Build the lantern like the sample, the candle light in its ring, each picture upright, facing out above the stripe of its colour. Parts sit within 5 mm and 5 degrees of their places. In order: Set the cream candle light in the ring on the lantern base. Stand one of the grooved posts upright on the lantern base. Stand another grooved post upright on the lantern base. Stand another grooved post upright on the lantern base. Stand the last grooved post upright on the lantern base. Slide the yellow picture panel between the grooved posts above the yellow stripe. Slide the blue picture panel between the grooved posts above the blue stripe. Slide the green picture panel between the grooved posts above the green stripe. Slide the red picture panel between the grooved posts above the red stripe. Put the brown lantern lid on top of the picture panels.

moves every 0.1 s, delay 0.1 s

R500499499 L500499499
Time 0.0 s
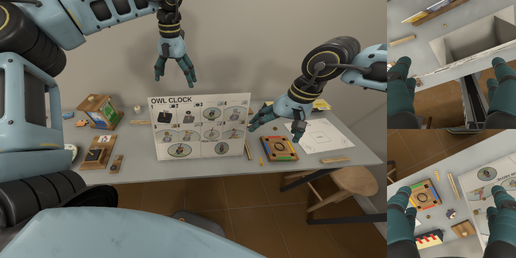C552 R564583314500600500406500533111t519434631i519566631m481566631r481434631e605517249 L483564359500600500594500467112t519566631i519434631m481434631r481566631e423521312 E519552

R500497499 L500497499
R500491499e499492501 L500491498e502492501
R500482499e499483501 L500482498e501483501
R500473498e499475501 L500473498e502475501
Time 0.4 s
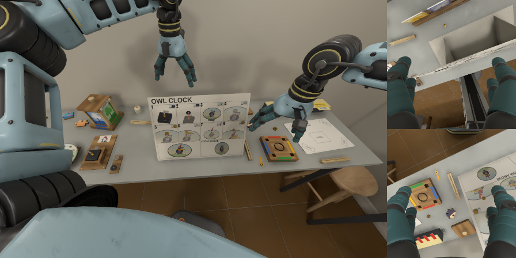C552 R564582314500600500406500533111t519434631i519566631m481566631r481434631e605518249 L483563359500600500594500467112t519566631i519434631m481434631r481566631e423521312 E519552

R499469498e499473501 L499468498e503473501
R499469498e499474501 L499469499e503473501
R500472499e499475501 L500472499e502474501
R500475499e500476502 L500475499e502475501
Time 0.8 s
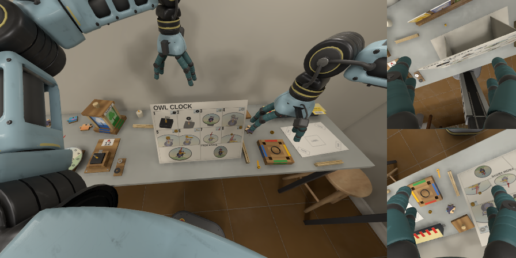C552 R564581314500600500406500533111t519434631i519566631m481566631r481434631e605518249 L483562359500600500594500467112t519566631i519434631m481434631r481566631e424521312 E519552

R500476499e500476502 L500475499e502475501
R500477499e500476502 L500477499e501476501
R500482499e500478502 L500482499e500478501
hold
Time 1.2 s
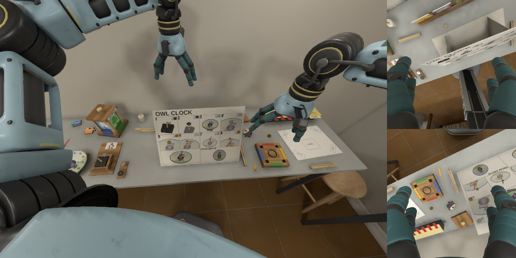C552 R564582314500600500406500533111t519434631i519566631m481566631r481434631e605518249 L483563359500600500594500467112t519566631i519434631m481434631r481566631e423521312 E519552

hold
R500499499
hold
hold
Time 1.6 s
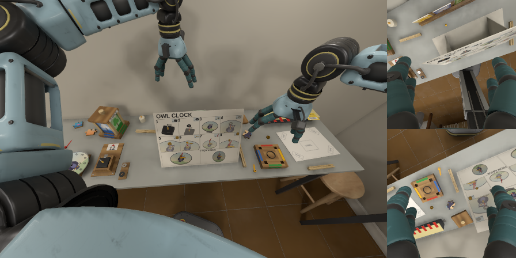C552 R564583314500600500406500533111t519434631i519566631m481566631r481434631e605517249 L483564359500600500594500467112t519566631i519434631m481434631r481566631e423521312 E519552

hold
E496502
E477510
E451521
E430530
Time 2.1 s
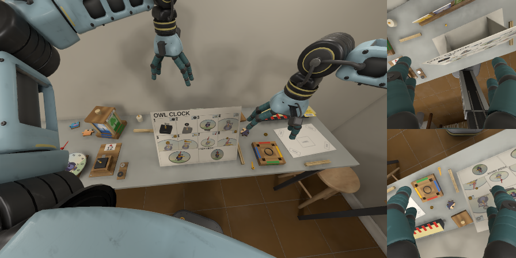C553 R561583317500600500404500529111t519434631i519566631m481566631r481434631e604517254 L477564359500600500596500471112t519566631i519434631m481434631r481566631e420520309 E516553

L500499498 E430530
E450522
hold
hold
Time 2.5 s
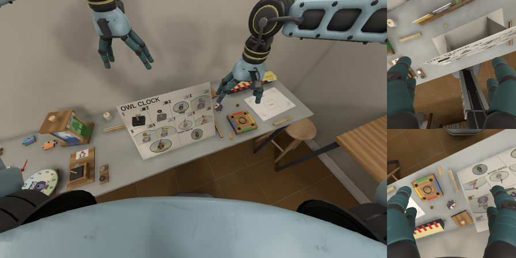C560 R536581332500600500400500503111t519434631i519566631m481566631r481434631e595515283 L445562350500600500600500497112t519566631i519434631m481434631r481566631e402518288 E501560

hold
hold
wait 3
B503504506
B508510518
